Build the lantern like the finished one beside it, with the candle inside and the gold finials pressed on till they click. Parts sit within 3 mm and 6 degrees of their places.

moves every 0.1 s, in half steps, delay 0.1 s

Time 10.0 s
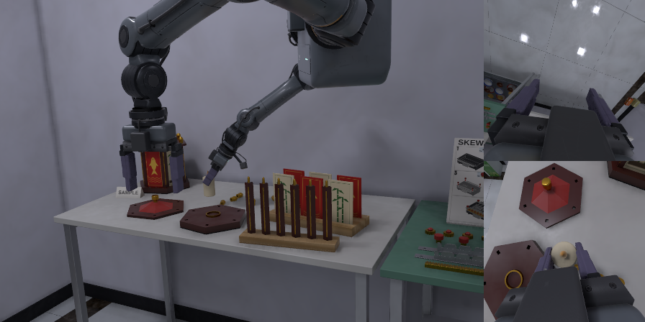C513 R458627727443582505509500600044e560526719 L451567499500600500405500533094e502468454

R515490389500464502500
R515494389500464500500e501486506
R512498393500464500500e495492505
R511508402498464500500
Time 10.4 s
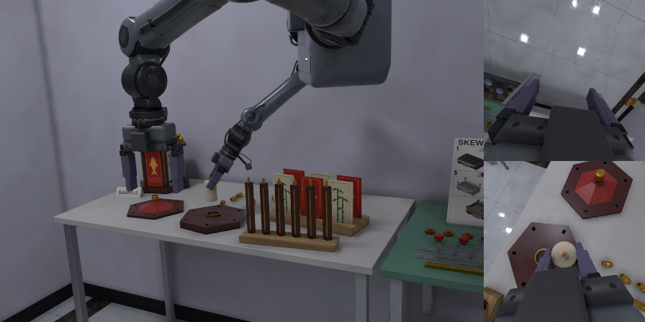C513 R461625703443582490481499598044e561523720 L451567499500600500405500533094e502468454

R512516419498468500500
R507520451500478500500
R504520476500490500500
R499512492
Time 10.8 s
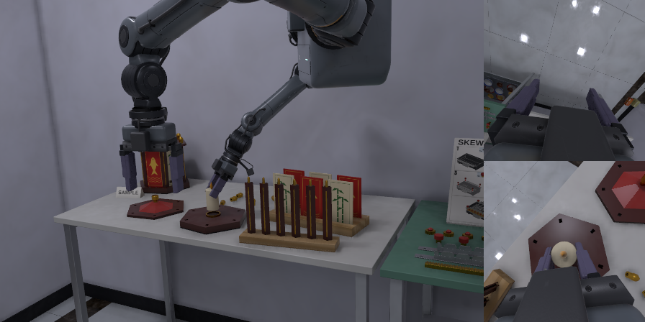C513 R463629690446582480464500593044e560527719 L451567499500600500405500533094e502468454

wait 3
R500500500
hold
hold
R500508500500498502500
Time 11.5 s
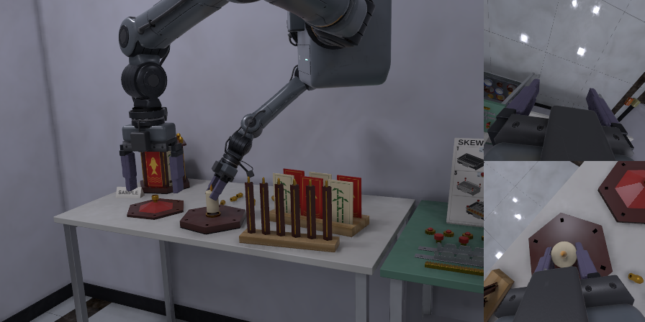C513 R463630690446582480465500594044e560527718 L451567499500600500405500533094e502468454

R502516500
R502518498500500502500
R500518500
hold
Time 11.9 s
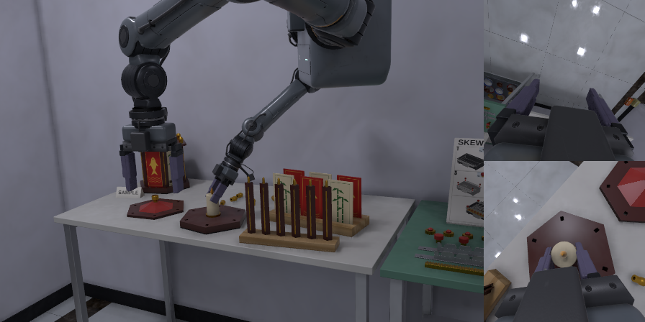C513 R463634690445581479464499593044e560530716 L451567499500600500405500533094e502468454

hold
hold
R500502500500500500529
hold
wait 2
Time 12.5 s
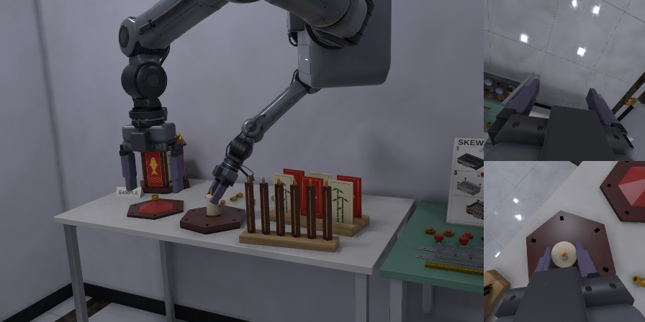C513 R463634690445581479464500593051e560531716 L451567499500600500405500533094e502468454

R500500500
hold
R500498500
R500484500
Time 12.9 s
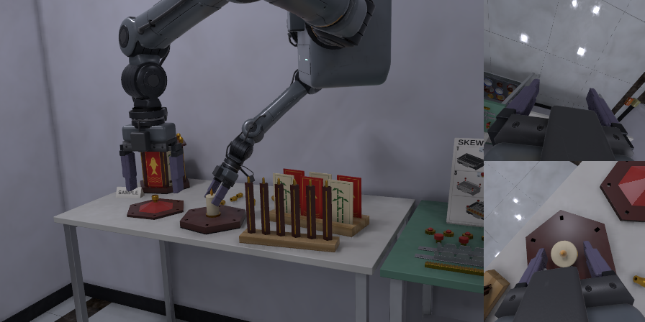C513 R463634690445581479464500593073e560531716 L451567499500600500405500533094e502468454

R500466500
R500452502
R500446502
R500456500
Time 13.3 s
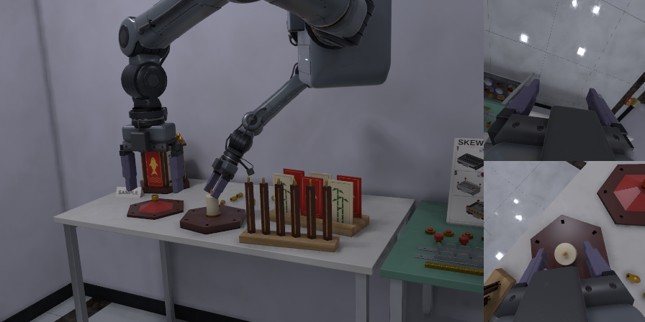C513 R463624690445581479464500593073e560523721 L451567499500600500405500533094e502468454

R500472498
R500486498
hold
hold
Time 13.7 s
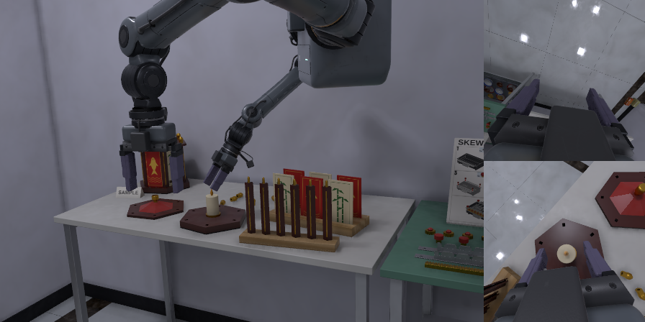C513 R463620690445581479464500593073e560519722 L451567499500600500405500533094e502468454

hold
R500498500 L500496500
R500486500e498484502 L500486500e500484500
R500470500e498468502 L500470500e500470500
R500458500e498456502 L498456502e500462500
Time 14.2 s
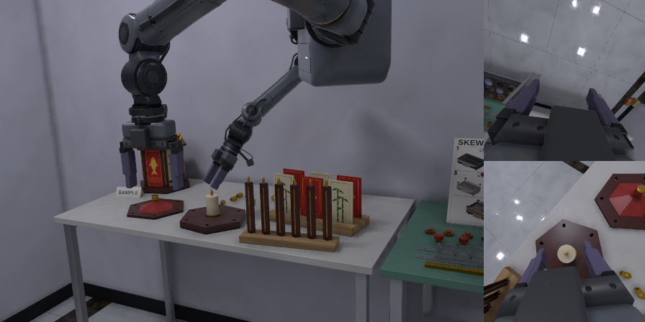C513 R463617690445581479464500593073e560515723 L451563499500600500405500533094e502465454

R500452500e497452504 L500452500e502458498
R500456500e500456502 L500458500e502458500
R500464500e500464500 L500464500e500462500
R500464500e500464498 L500464500e500464500
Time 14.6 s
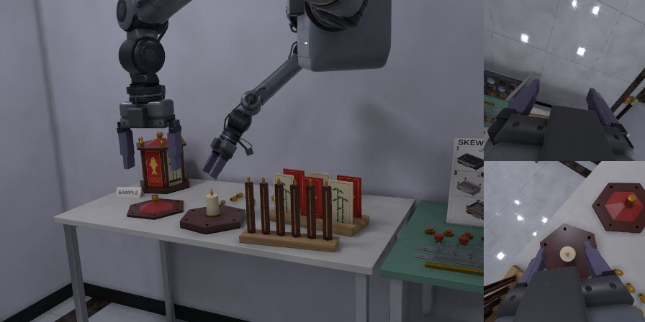C513 R463607690445581479464500593073e560505723 L451553499500600500405500533094e502456454

R500460500e500460500 L500460500e500460500
R500460500e500460500 L500460500e500460500
R500462500e500462500 L500462500e500462500
R500466500e500466498 L500466500e500464500
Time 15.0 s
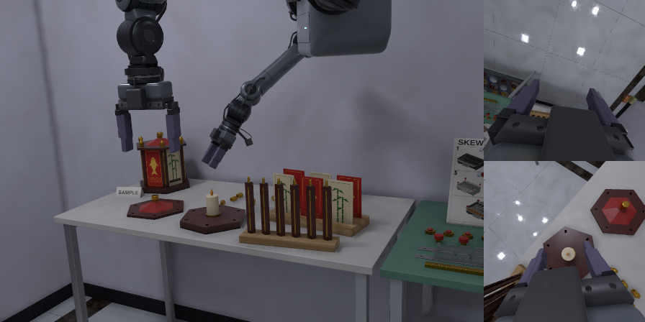C513 R463598690445581479464500593073e560496723 L451544499500600500405500533094e502447454

R500476500e501476494 L500476500e496468501
Le498482500
hold
hold
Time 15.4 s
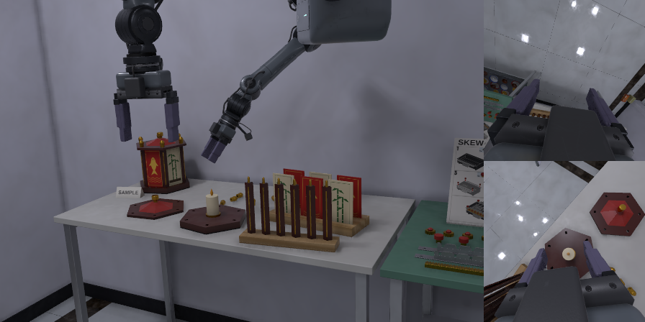C513 R463595690445581479464500593073e560494722 L451542499500600500405500533094e502443454

hold
hold
B499501501
B494505511
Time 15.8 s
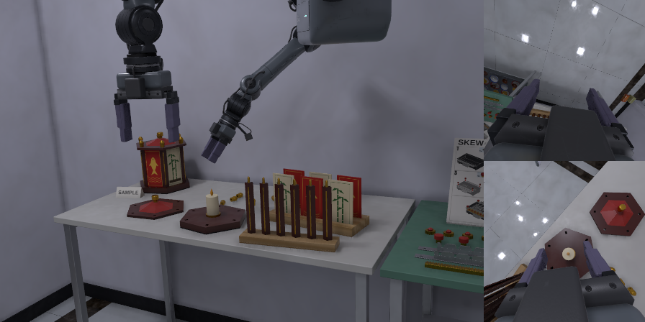C513 R463595690445581479464500593073e560493722 L451541498500600500405500532094e502443454

B485511528
B477517545
B471521556
B468523560
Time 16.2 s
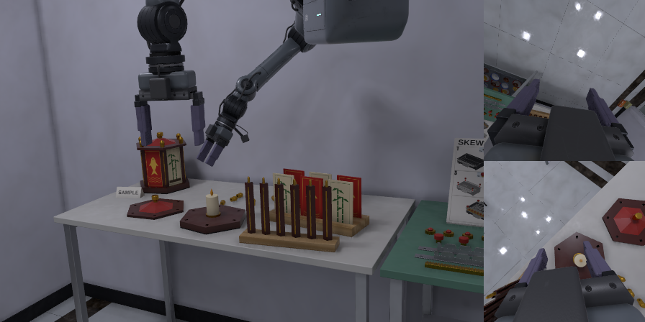C513 R460595671448581472452500588073e552493715 L472541479500600500402500520094e528443441

B470522556
B476518545
B485512530
B494504513
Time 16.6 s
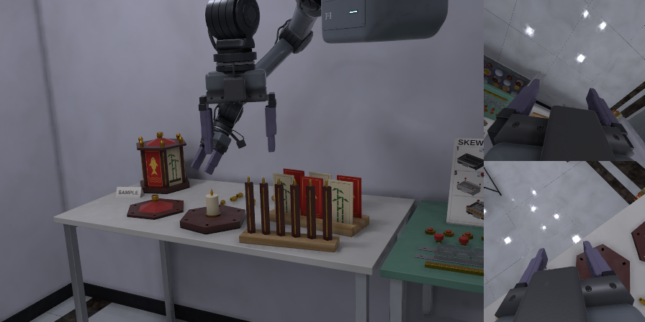C513 R460595648453581465441500580073e545493705 L500541460500600500400500506094e560443431

hold
hold
hold
hold
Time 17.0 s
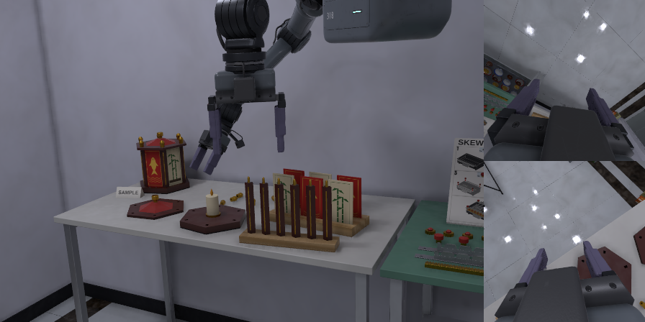C513 R460595648453581465440500580073e544493705 L499541460500600500400500506094e560443431

L500500500
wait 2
R506492499502490498491
R513482496505478495500
R523482495507462491500
